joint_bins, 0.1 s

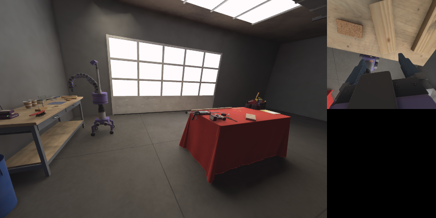R joints -8 14 17 17 -27 23 -28, 588 -108 179, 0 0 -100, 41 -91 0, 94. Torso joints 172. Base. Camera -574 3074 624, -33 -90 -28, -94 33 5

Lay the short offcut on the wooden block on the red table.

124 132 129 125 132 128 124 255 128 128 128 128
